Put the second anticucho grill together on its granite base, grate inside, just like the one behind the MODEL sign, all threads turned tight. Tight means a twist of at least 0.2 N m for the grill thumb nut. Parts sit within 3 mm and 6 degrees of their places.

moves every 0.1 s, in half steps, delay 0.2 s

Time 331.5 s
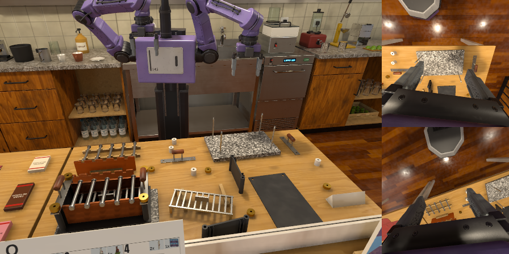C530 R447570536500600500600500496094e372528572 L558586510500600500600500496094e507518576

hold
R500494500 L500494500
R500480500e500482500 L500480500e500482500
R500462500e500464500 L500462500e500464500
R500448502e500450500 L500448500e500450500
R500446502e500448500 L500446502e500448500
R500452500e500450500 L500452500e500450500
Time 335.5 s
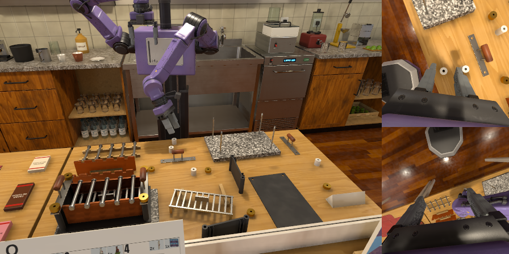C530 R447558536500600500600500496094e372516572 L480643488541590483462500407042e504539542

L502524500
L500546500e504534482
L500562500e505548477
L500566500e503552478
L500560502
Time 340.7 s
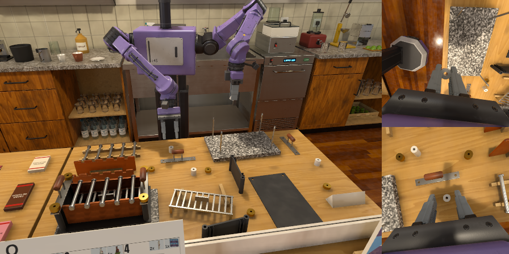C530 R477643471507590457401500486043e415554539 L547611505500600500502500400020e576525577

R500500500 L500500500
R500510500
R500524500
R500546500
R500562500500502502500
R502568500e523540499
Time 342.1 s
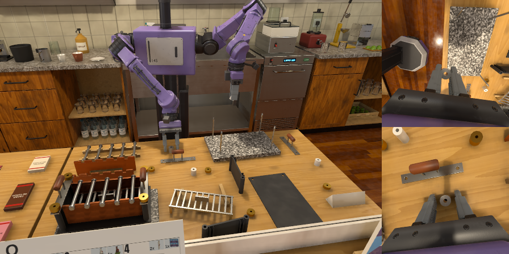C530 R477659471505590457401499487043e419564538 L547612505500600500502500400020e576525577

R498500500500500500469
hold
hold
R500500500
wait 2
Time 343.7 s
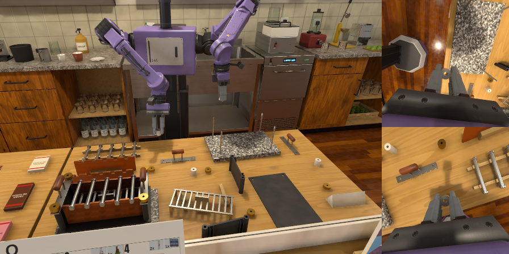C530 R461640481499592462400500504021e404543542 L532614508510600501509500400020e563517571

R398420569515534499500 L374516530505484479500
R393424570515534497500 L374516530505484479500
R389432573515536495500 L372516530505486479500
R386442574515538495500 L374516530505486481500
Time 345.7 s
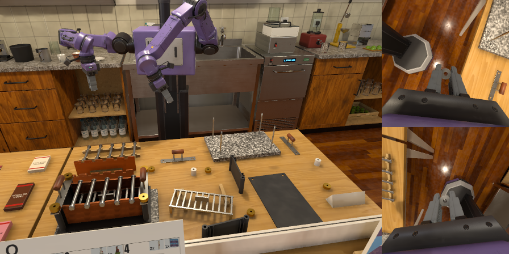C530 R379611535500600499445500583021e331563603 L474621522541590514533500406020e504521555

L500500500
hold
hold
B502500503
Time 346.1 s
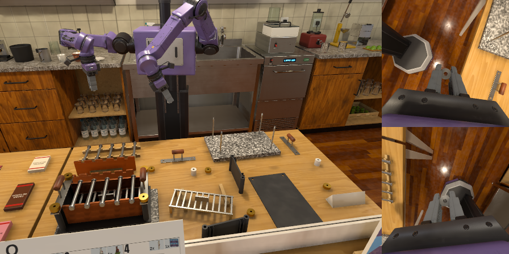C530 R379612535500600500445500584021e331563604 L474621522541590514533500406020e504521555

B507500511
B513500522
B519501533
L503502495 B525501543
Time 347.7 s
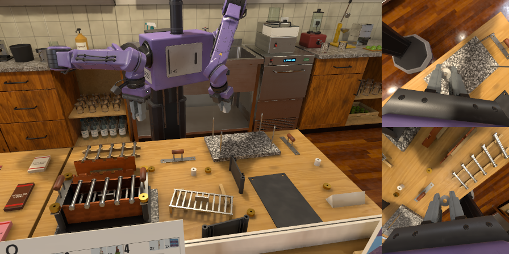C530 R455612454500600500408500539021e376562484 L541621496526590535580500440020e548521540

B537503560
B532502553
B527502542
L497498502 B521501534
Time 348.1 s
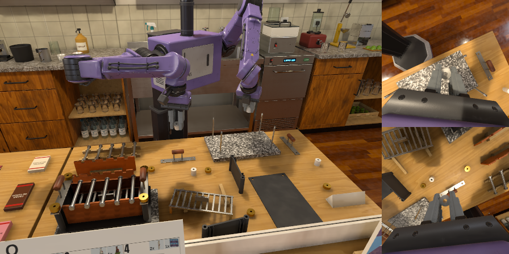C530 R490612438500600500402500520021e408562452 L566621497519590540590500457020e564521541

R495498503 B515501524
L496498500 B508501514
R495498503 L496498500
L496498500
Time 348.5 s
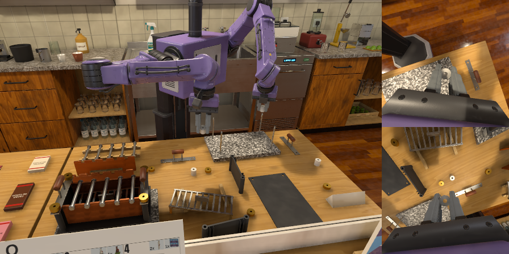C530 R511612432500600500400500509021e428562436 L580621499514590541594500467020e573521543

hold
hold
hold
hold
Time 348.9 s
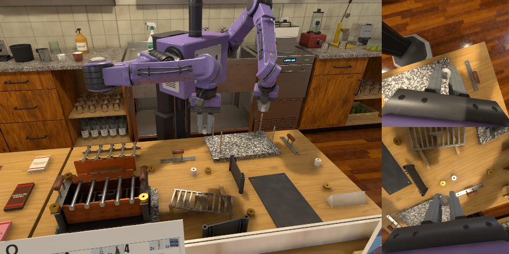C530 R511611432500600499400500509021e428563436 L580621499514590541595500467020e573521543

hold
hold
E495502
E474509
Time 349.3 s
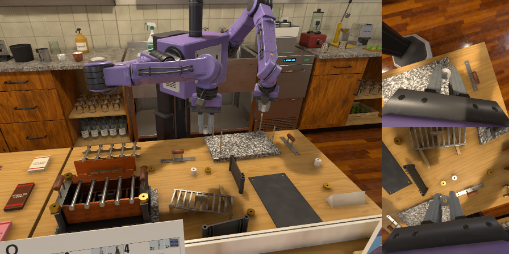C530 R512611432500600499400500508021e428563436 L580621499514590541595500468020e573521543

E442520
E412531
E396536
E401535
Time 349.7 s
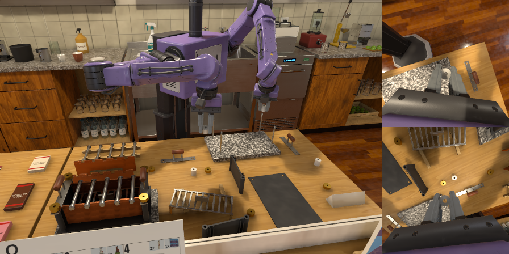C530 R512611432500600499400500508021e428563436 L580621499514590541595500468020e573521543

E426526
hold
hold
hold
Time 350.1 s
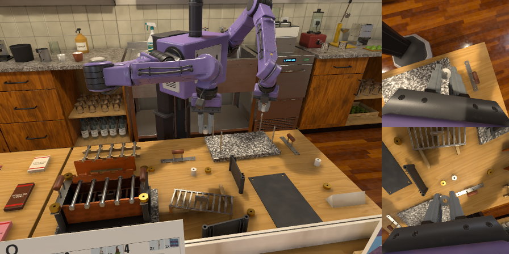C530 R511611432500600499400500508021e428563436 L580621499514590541595500468020e573521543

hold
hold
hold
hold
Le521508504
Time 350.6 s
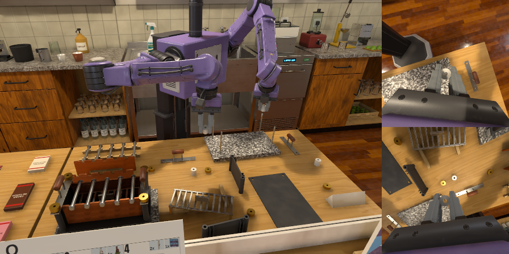C530 R511611432500600499400500508021e428563436 L580621499514590541595500468020e573521543

Le561522513
L500500500e592542519
Le605558522
Le600572522
Le592582519
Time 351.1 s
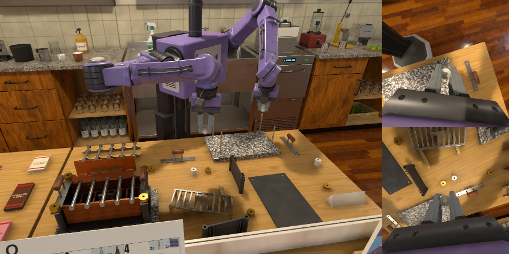C530 R511611432500600499400500508021e428563436 L580621499514590541595500468020e581524545

Le583590518
Le571594515
Le559600512
Le546594510
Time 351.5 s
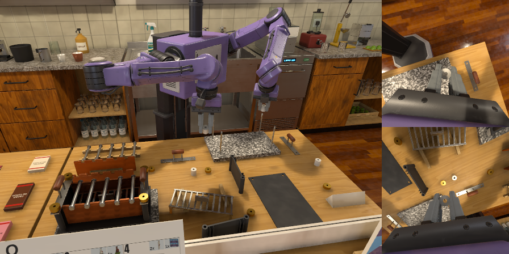C530 R511611432500600499400500508021e428563436 L580621499514590541595500468020e601542549

hold
hold
hold
hold
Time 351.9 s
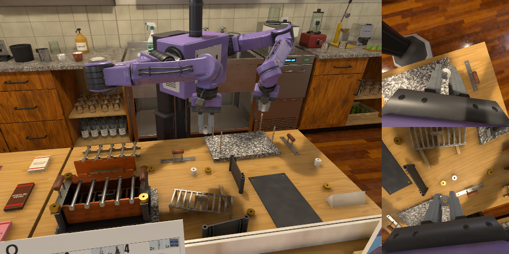C530 R512611432500600499400500508021e428563436 L581621499514590541595500468020e607553551

hold
hold
L501504506
L502508511500502500500e509512508
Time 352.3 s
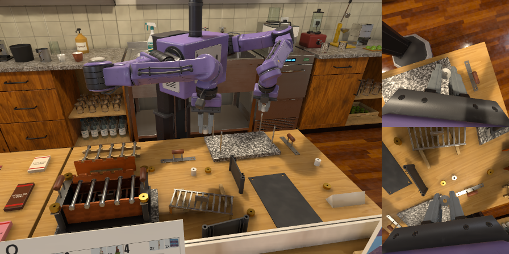C530 R511611432500600499400500508021e428563436 L580621499514590541595500468020e607554551

L503516518
L501520520500504500500
L502522516
L502520508
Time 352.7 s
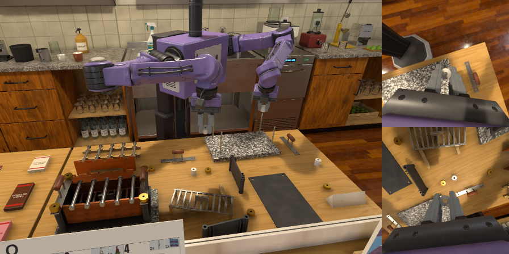C530 R511611432500600499400500508021e428563436 L581623501514590541594500467020e608555552

L501518503
L500518500
L500518500
L500516500
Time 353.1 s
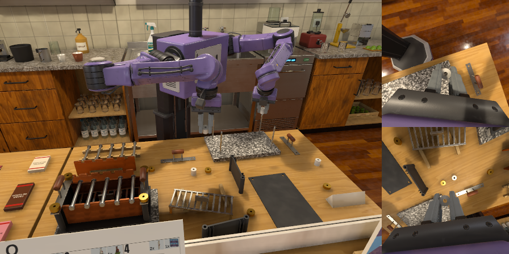C530 R511611432500600499400500508021e428563436 L581627503515590541594500466020e609558553

L500512500
L500508500
hold
L500502500
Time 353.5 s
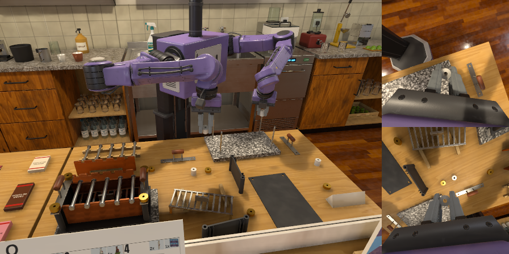C530 R511611432500600499400500508021e428563436 L581629502515590541594500466020e609559552

hold
hold
L500510500
L500524500e503522499
L499548502e504540498
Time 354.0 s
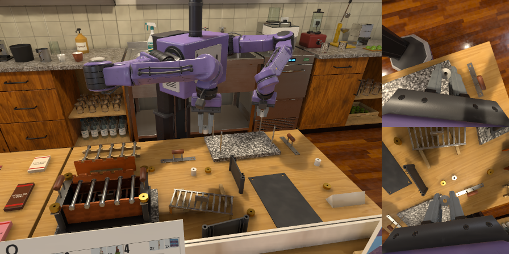C530 R511611432500600499400500508021e428563436 L581630502515590541594500466020e609560552

L499568502e502552494
L500582500e500558493
L500588500e497564493
L500578500e498558499
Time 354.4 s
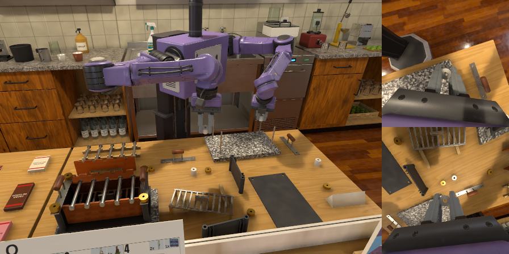C530 R511611432500600499400500508021e428563436 L581637503515590542594500466020e610565552

L499566502
L500544500
L499528502
hold
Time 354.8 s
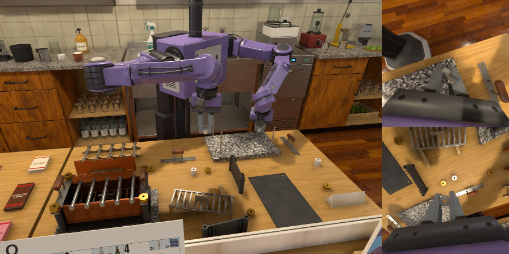C530 R511611432500600499400500508021e428563436 L581652502515590542594500466020e609577550

hold
L500502500
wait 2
R506500513497508501500 L500502500500500500515
R511502531493520500500e512482496 L500500500
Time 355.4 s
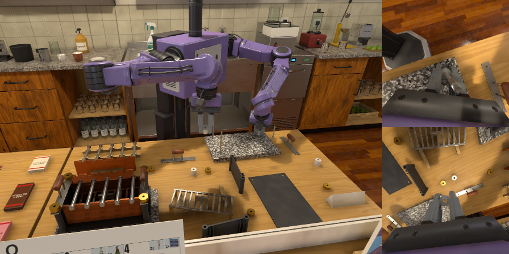C530 R511611432500600499400500508021e428563436 L581654502515590541594500466020e609577550

R520504558486538503500e528458490 L500486500
R528504582482554505500e552438481 L502468501
R535504601480564506500e587408480 L502438501
R537506612478570508500e620400480 L502414501
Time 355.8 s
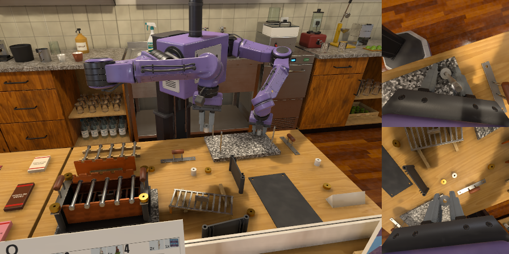C530 R513612437499600495402500519021e430559436 L581654502515590541594500466035e609577550

R537506616479572510500 L504394498500502500500
R536508618482574512500 L507388493500506500507e498424506
R535508620484574514500 L520390480500518500500e495436504
R532508616487570516500 L533402467502530501500e491450499
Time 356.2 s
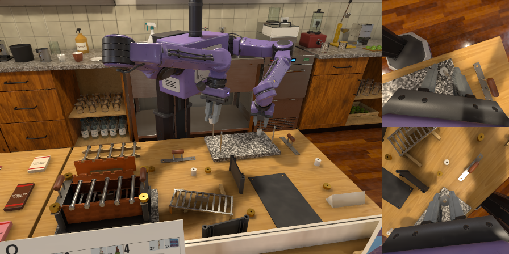C530 R520613458487598483421500562021e457538432 L581638502515590541594500465035e610564552

R524504589491552513500 L533432467502530501500e490468493
R515504555496532509500 L525464473503522499500e493488493
R508502529500520504500 L516486482501516498500e496498495
R504502519499514502500 L514492483501512498500e498504496
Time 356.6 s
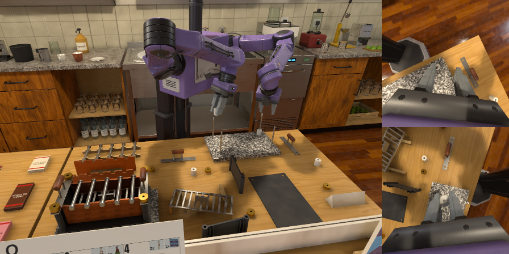C530 R525614476471594482450501586021e481534435 L586623497521590538587501451042e608558551

R504502519499512502500 L513494484500512500500
R506500520498512503500 L514496485500512500500
R506500520500512504500 L516496486498514499500
R504502519500512504500e524514499 L514496485500514500500
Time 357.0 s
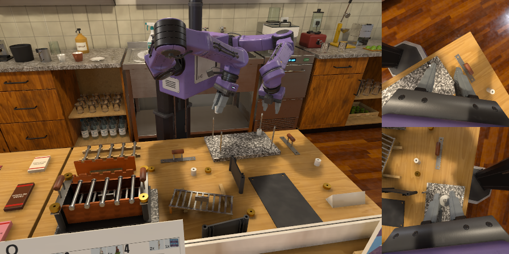C530 R526615480468593484458501591021e486534436 L589621494524590537583500444042e608558550

R505502518500510504500e528528494 L513494484500512500500
R505504518497500505500e539584473 L513494484500512500500
R507502519495500504500e542658453 L514494485500512500500
R508504522498514503500e536708455 L518494483500516500500
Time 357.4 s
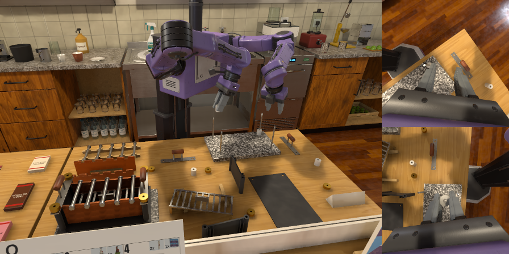C530 R527615484464592486464500593021e491540435 L591620492527590535578500438042e608559550

R508516531500532504500e536682481 L538494460500534500500
R510530544500538507500e542634508 L561494432498556499500e498538489
R509534541498528506500e535584516 L578496412498572499500
R506530528500514504500e522556514 L587498406498580499500
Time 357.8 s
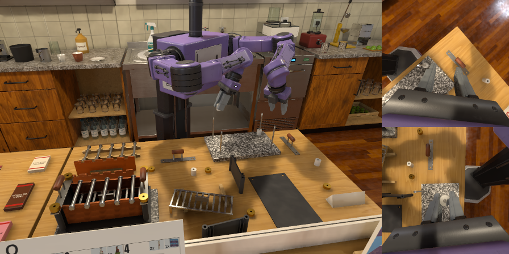C530 R528616488460591489473500596021e498570430 L596619486532590530568501427042e607563548

R502518511 L586502403498582499500
R499508502500502500500 L586506403499582497500
L583520404499580497500
R500500500 L582534406499580497500
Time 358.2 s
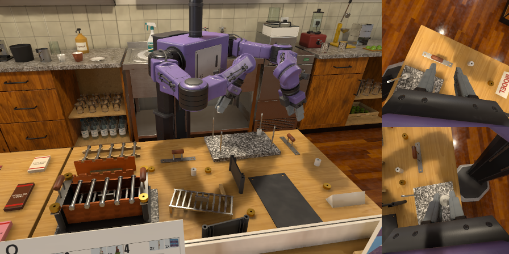C530 R529621493457590492482500598021e501578432 L611619470541590512527500404042e605577545

L575558413497574498500
L564578422497566498500
L547590442497550498500e480536487
L530590460497534498500e480534490
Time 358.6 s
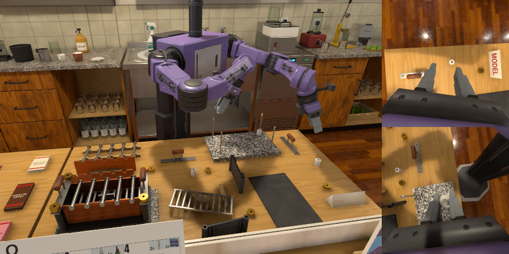C530 R529621493457590492483501598021e501578432 L625626454542591493481501402042e600583541

L514572478497518498500e484532495
L507548490
L502524497
L501510498
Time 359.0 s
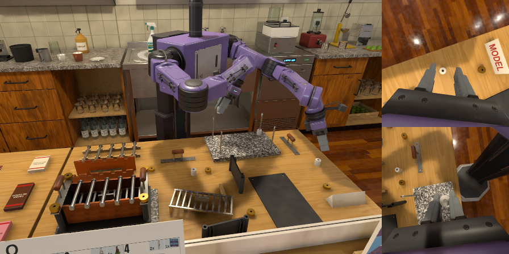C530 R529621493457590492482501598021e501578432 L630640447540590485463501407042e597587539

hold
hold
hold
R494502498 L498510503
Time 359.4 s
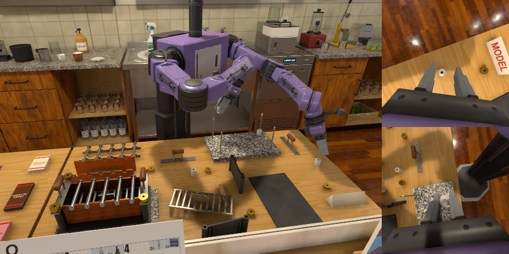C530 R529621493457590492482501598021e501578432 L630643447541590484462500407042e597589539

R485506497 L496522507
R474514495 L495546508499502502500
R468520494e472522489 L495562508
R471522493502500501500e474526493 L497568505
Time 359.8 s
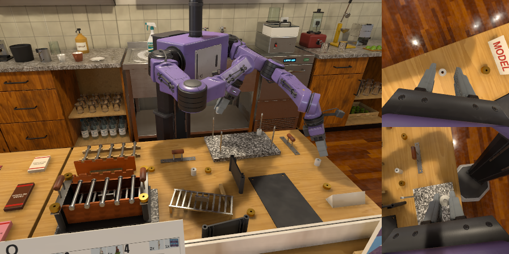C530 R527622492457590492482501598021e499578431 L630646448540590483462500407042e597590540

R480522494e481524497 L499560502498500499500
R489522498 L498544499
R497520501 L498526499
R499520502
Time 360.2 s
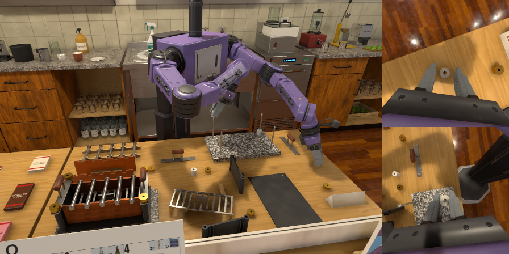C530 R523626491457590492482500598021e495583430 L629657448540590483462499408042e595594540

R500518500 L499504502500500500460
R500514500 L499500502500500500460
R500510500 L500500500500500500469
hold
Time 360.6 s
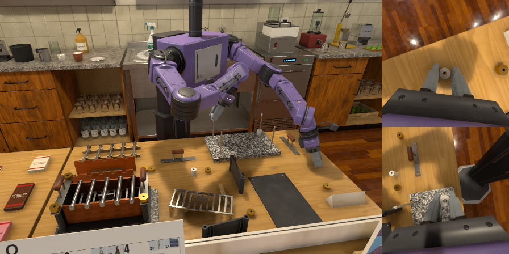C530 R523629491457590492482500598021e494584430 L629659448540590483462499408021e595594539

hold
hold
R500512500
R500526500
R500548500e492532505
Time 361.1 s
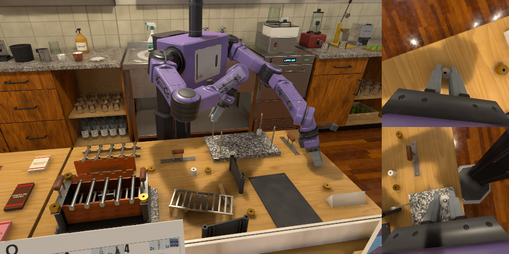C530 R523630491457590492482500598021e494585430 L629659448540590483462499408020e595594539

R500566500e488544507
R497582501e485556512
R498586499e484554514
R498580499
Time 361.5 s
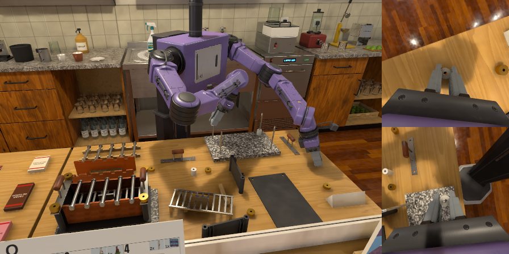C530 R523637491457590493483500598021e493590431 L629659448540590482462499408020e595594539

R500566500
R499544502
R499524502
R500510500
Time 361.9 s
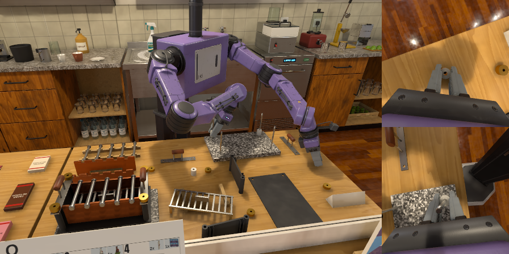C530 R523652491456590493483500598021e491598433 L629659448540590483462499408020e595594539

R500504500
hold
hold
R500504500500500500514
hold
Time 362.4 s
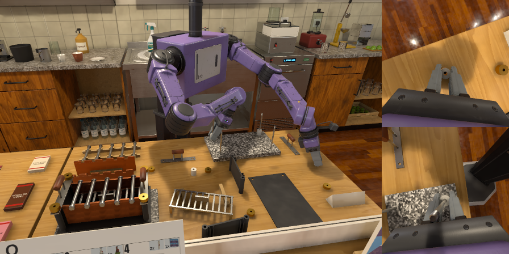C530 R523655491457590492483500598021e490600433 L629659448540590482462499408020e595594539

hold
hold
R499496502
R499482502
R499458502
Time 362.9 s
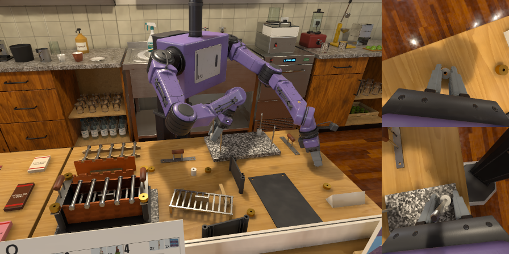C530 R523655491457590492483500598034e490600433 L629659448540590483462499408020e595594539

R502430501
R500408500
R499396497
R496392488499496502507
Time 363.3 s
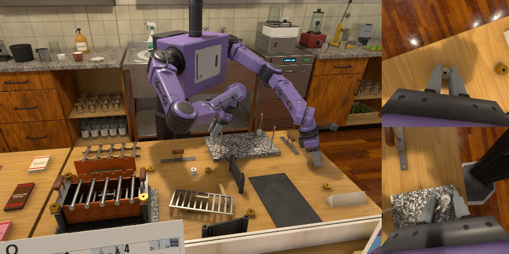C530 R523647491457590492482500598035e492595432 L629659448540590483462499408020e595594539

R490394472499492502500
R478406445499486502500
R466426416501480503500
R455450393501476503500
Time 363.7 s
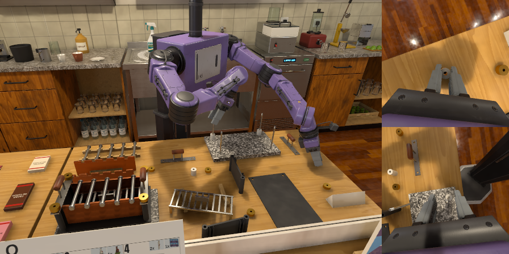C530 R522628488458590491479500598042e491582428 L629659448540590482462499408020e595594539

R450470378499472502500
R449488369499468502500
R446498365499468502500
R447512368499468502500
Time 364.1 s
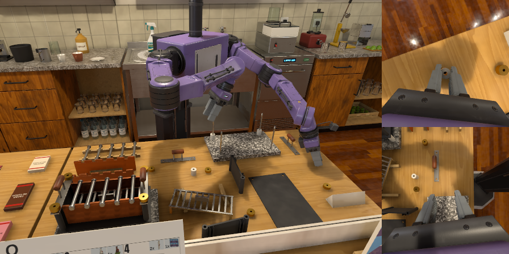C530 R516620472459590486467500595042e476571424 L629659448540590483462499408020e595594539

R448526374499468502500
R454550387499470502500
R462574404499476502500
R471588427499482502500
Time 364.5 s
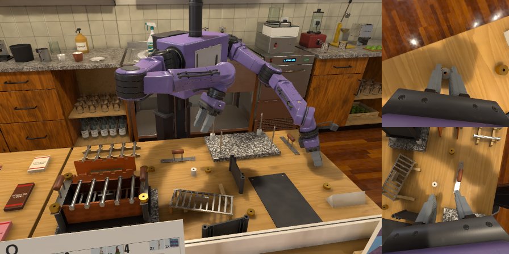C530 R505622446463590478448500585042e447566427 L629659448540590482462499408020e595594539

R481592452498488499500
R488578474498492499500
R495556490
R498532496
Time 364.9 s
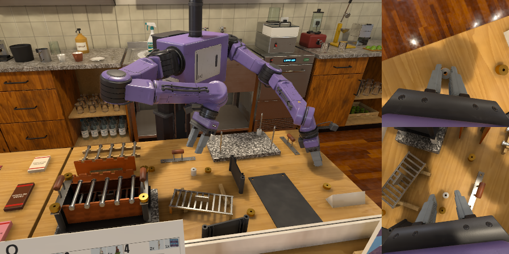C530 R501637434465590474439499580042e440570429 L629659448540590483462499408020e595594539

hold
hold
hold
R500512500
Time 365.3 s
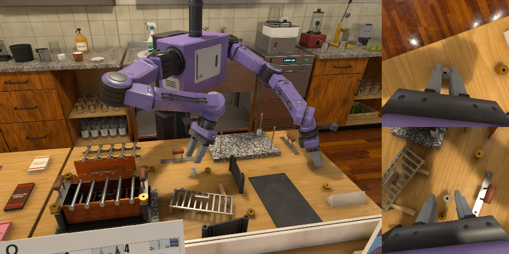C530 R500643433465590473438500579042e441571429 L629659448540590483462499408020e595594539

R502524501
R502546501
R501562503
R499568502
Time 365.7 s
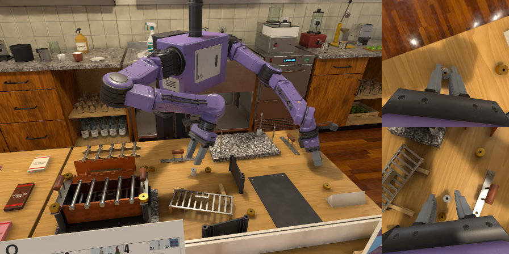C530 R500647433465590473438500579042e442572428 L629659448540590482462499408020e595594539

R501562503
R500544500
R502526501
R500512500
